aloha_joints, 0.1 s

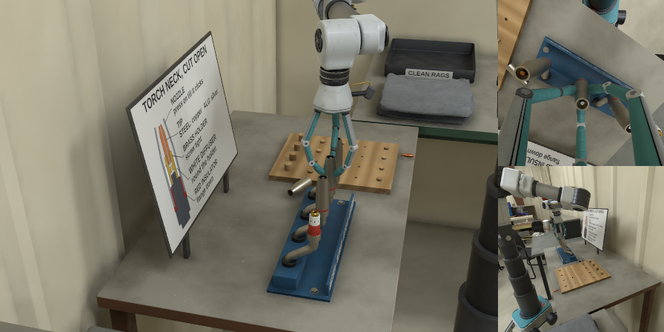R joints 63 51 -87 138 64 -90 26, 380 -130 170, 1 1 -100, 49 87 2, 20, tips 0 -15 198, 14 9 198, -15 9 198. Torso joints 502. Base. Camera 831 1052 869, -20 -86 -48, -97 24 -2
[1.101, 0.884, -1.523, 2.409, 1.124, -1.568, 0.460, 0.11, 0.000, -0.015, 0.198, 0.014, 0.009, 0.198, -0.015, 0.009, 0.198, 0.502, 0.000, 0.000, 0.000]

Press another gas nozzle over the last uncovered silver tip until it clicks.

[1.100, 0.887, -1.521, 2.411, 1.124, -1.565, 0.459, 0.27, 0.000, 0.021, 0.182, -0.031, -0.018, 0.172, 0.030, -0.017, 0.172, 0.502, 0.000, 0.000, 0.000]
